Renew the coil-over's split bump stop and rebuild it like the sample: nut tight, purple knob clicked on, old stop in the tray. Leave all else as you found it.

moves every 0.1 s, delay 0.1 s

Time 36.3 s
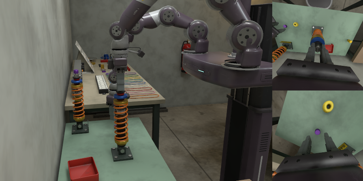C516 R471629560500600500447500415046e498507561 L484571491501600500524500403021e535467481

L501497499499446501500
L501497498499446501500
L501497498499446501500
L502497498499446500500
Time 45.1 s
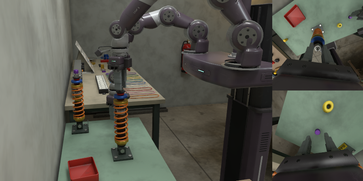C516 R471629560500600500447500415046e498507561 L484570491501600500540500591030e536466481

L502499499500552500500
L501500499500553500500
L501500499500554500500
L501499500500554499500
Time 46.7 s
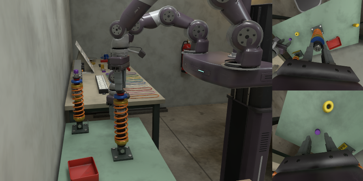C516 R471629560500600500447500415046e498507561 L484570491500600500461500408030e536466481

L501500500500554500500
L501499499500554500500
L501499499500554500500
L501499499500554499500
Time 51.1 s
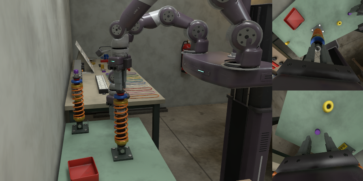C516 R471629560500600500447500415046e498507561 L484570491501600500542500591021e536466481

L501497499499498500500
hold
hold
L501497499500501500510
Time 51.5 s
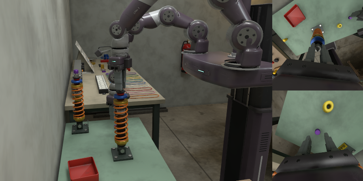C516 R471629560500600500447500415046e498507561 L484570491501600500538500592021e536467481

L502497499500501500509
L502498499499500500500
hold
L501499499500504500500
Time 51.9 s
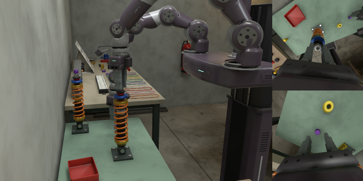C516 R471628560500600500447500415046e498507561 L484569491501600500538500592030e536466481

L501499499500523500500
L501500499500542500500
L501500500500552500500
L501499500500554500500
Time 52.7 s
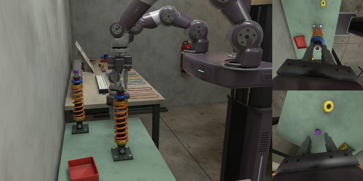C516 R471629560500600500447500415046e498507561 L484569491501600500600499495030e536466481

L501499500500554500500
L501499500500554500500
L501499499500554499500
L502499499500554499500
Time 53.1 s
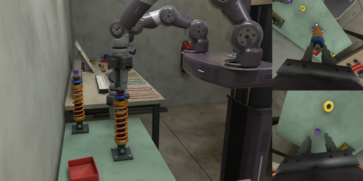C516 R471629560500600500447500415046e498507561 L484570491500600499565499424030e536466481

L502499499501554500500
L501500500501554500500
L501500499500554499500
L501499499500554499500
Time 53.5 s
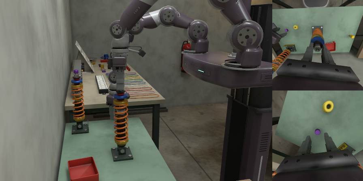C516 R471629560500600500447500415046e498507561 L484570491500600500491500400030e536466481

L501499500500554500500
L501499500500554500500
L502499499500554500500
L502500499500554500500
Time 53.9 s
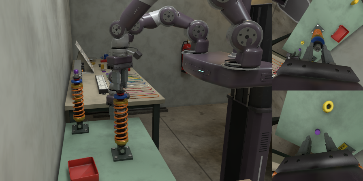C516 R471629560500600500447500415046e498507561 L484570491501600500422500438030e536467481

L501500499500554500500
L501499500500554500500
L501499500500554500500
L502499499500553499500
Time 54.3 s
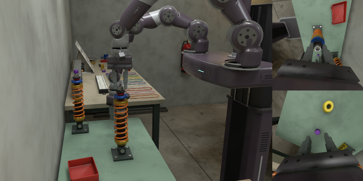C516 R471629560500600500447500415046e498507561 L484570491500600500401500513030e536466481

L502500499500554499500
L501499499500551500500
L501499500500532500500
L501499500
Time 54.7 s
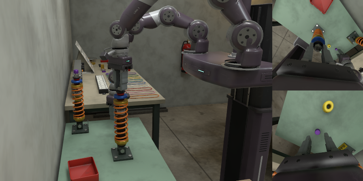C516 R471629560500600500447500415046e498507561 L484570491500600499436501577030e536467481

hold
L501499499501500500470
hold
hold
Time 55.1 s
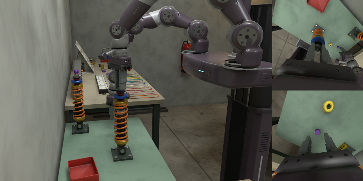C516 R471629560500600500447500415046e498507561 L484570491501600500440501580021e536467481

hold
L501499499500496501500
L501499499500478501500
L502499499500458501500
L502499499500448500500
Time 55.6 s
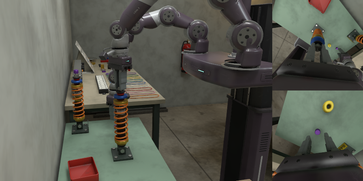C516 R471629560500600500447500415046e498507561 L484570491500600500429500571021e536467481

L502499499500447500500
L502499499499447500500
L502498498499447500500
L502498498499446501500
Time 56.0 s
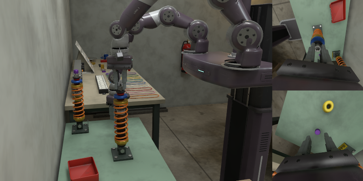C516 R471629560500600500447500415046e498507561 L483570491501600500400501501021e536467481

L502498498499446501500
L502498499500447500500
L502498499500447500500
L502498499499446501500
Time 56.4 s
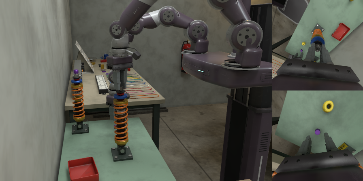C516 R471629560500600500447500415046e498507561 L483570491501600500430500429021e536467481

L502498499499446501500
L502498499499447501500
L502498499499447501500
L502498499499446501500
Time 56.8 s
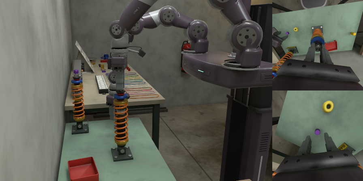C516 R471629560500600500447500415046e498507561 L483570491501600500502500400021e536466481

L502497499499446500500
L502497499499446500500
L502497499499447501500
L502497499499447501500
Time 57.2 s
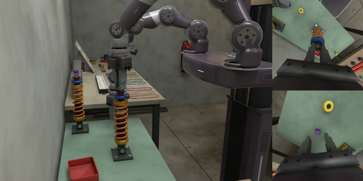C516 R471629560500600500447500415046e498507561 L483570491501600500573500432021e536467481

L502497499499446500500
L502497499499447500500
L502497499499450501500
L501499499500469501500
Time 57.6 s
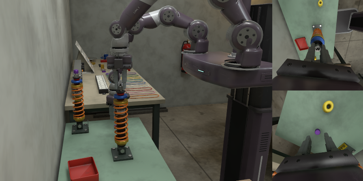C516 R471628560500600500447500415046e498507561 L484569491501600500600499504021e537466481

L501499499500488500500
hold
hold
R503494495498503499538 L502494500
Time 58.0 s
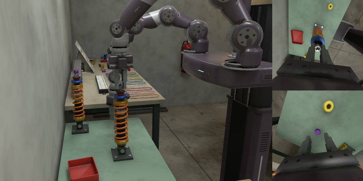C516 R471629560500600500447500415046e498507561 L484569491501600499595500532021e537466481

R506489489496507499500 L502488500
R510484483493510499500 L502481499
R513480478490513498500 L503477496500501500500
R514478476489515497500 L508479488500503500500
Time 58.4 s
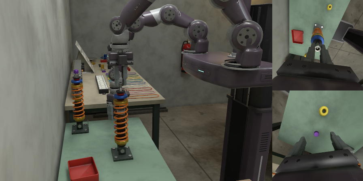C516 R473625556501600494440496420084e499503560 L484565491500600499595500532021e538464481

R514477475488515497500 L514484479500506500500
R513477475488514497500 L519491470500510500500
R513477475488514497500 L523498463500513499500
R513477475489515497500 L524505463500514499500
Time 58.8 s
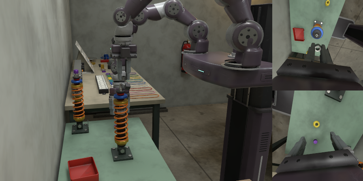C516 R478616545501597477424486437084e503496560 L488558483500600500597500523021e544458476

R513477475489515497500 L522510466500514499500
R513477475488515497500 L518517471499514500500
R513477476488514497500 L515522475499515500500
R512477477488514497500 L513529480500515500500
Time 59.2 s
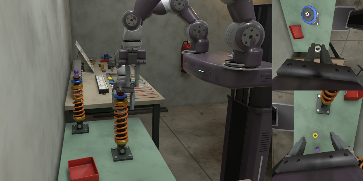C516 R483606535498592462411481458084e509489559 L497562468500600500600500503021e547456469

R513477476489515497500 L511534484500514500500
R512477476489515497500 L508540489500514500500
R512477477488514498500 L505545492500514500500
R511477478488514498500 L504548494500514501500
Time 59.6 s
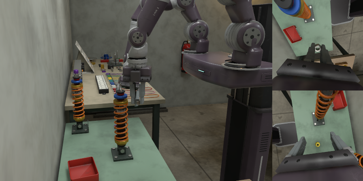C516 R488597525491585448404479482084e516483557 L501577461501600500598499481021e542463465

R510478478489514497500 L504548495500514501500
R509479479489514497500 L504549496500514501500
R508480481488515497500 L503549495500514501500
R506481483488515497500 L503549495499514501500
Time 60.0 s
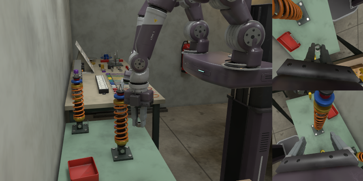C516 R492587515482576438402482506084e524478555 L503598458501600500592499461021e532477463

R504482484489514497500 L503549495499514501500
R502484485489514498500 L503549496500514501500
R501486487489514498500 L503548496500514501500
R499486489489514498500 L503547495500511501500
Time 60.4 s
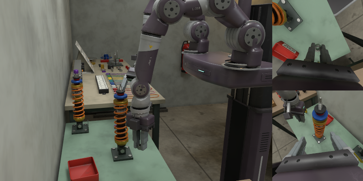C516 R494580508470566431405488531084e530476553 L504620456501600500582499442021e526496460

R497487490489514498500 L503543496500508501500
R496489492491512498500 L502532497
R497491494494508498500 L501519498
R499494496497504499500 L500508500
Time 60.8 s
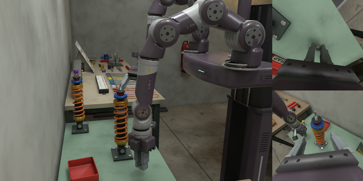C516 R492575504457556429413498550084e533476550 L506638454501600500574499433021e523512458

R499496498 L501502501500500500500
R500498499
hold
hold
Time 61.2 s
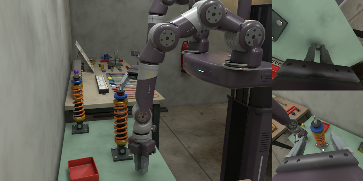C516 R491573502455555429415500553084e534475549 L506640454501600500574499433021e523515458

hold
hold
R501499501 L500499501
Re506504503
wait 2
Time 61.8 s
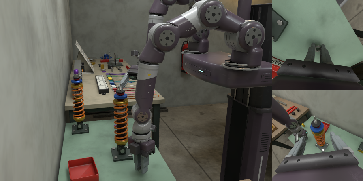C516 R491573502455555429415500553084e534475550 L505640454501600500574499433021e523515458

hold
R499505499 L500501500
R498510496 L500504500
R496517492 L501506500
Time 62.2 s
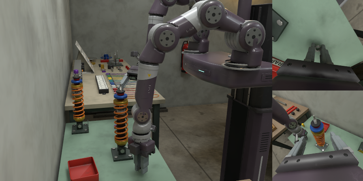C516 R491575502456555429415500553084e534476550 L505641454500600500574499433021e523515458

R493522490 L501507500
R493522489 L501506500
R493519488 L501504501
R494515488
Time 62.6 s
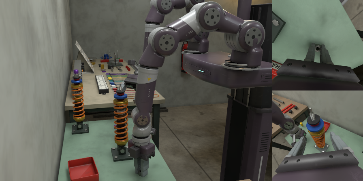C516 R487584497456555429415500553084e529484546 L505644454501600500574499433021e523518458

R494511489 L500499500500500500523
R494508489
R494506490 L501499500
R496504493
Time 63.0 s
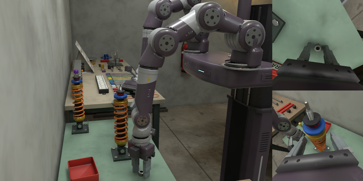C516 R484589492456555429415500553084e527490542 L505644454501600500574499433044e523519458

R498502496
R500501499 L501494501
R501500500500500501460 L501488501
R501499501500500501460 L501480500
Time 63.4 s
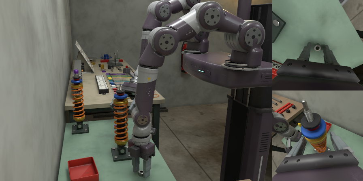C516 R483590490455555429415500553083e526492540 L505643454501600500574499433044e523518458

R501499501500500500460 L501476500
R501499501500500500490 L501479501
R501499501500500500490 L500485501
R500499500500500500490 L500492500
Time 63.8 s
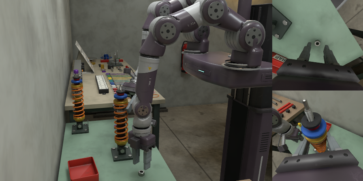C516 R483590490455554429415499553058e526493540 L506634454500600500574500433044e523509458

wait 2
R501499501
L501499501
R501495500 L501496502501499500512
R501489500e511495505 L501492505503496501500e496493497
